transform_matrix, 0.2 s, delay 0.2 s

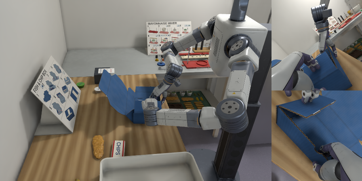R 387 38 23, -20 -7 -98, 95 22 -21, 0, tips 20 56 118, 24 71 123, 5 69 122, -12 108 120, -28 99 105. L 452 212 85, 2 -50 -86, -3 86 -50, 48, tips 15 -15 125, 24 -78 125, 6 -79 125, -10 -40 66, -22 -39 60. Base. Camera 498 1186 797, 4 -86 -51, -100 -5 1
right matrix: -0.230 0.952 -0.200 0.387 0.973 0.221 -0.069 0.038 -0.021 -0.210 -0.977 0.023; gripper: 0.000; thumb: 0.020 0.056 0.118; index: 0.024 0.071 0.123; middle: 0.005 0.069 0.122; ring: -0.012 0.108 0.120; little: -0.028 0.099 0.105
left matrix: -0.999 -0.035 0.022 0.452 -0.041 0.863 -0.504 0.212 -0.001 -0.505 -0.863 0.085; gripper: 0.048; thumb: 0.015 -0.015 0.125; index: 0.024 -0.078 0.125; middle: 0.006 -0.079 0.125; ring: -0.010 -0.040 0.066; little: -0.022 -0.039 0.060
base: 0.000 0.000 0.000

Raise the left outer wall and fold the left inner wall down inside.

right matrix: -0.233 0.963 -0.135 0.386 0.972 0.231 -0.031 0.036 0.001 -0.139 -0.990 0.022; thumb: 0.022 0.079 0.102; index: 0.022 0.069 0.122; middle: 0.005 0.068 0.122; ring: -0.010 0.099 0.123; little: -0.028 0.100 0.105
left matrix: -0.999 -0.036 0.015 0.455 -0.039 0.865 -0.500 0.206 0.005 -0.501 -0.866 0.080; gripper: 0.051; index: 0.024 -0.079 0.125; middle: 0.006 -0.083 0.126; little: -0.021 -0.039 0.060
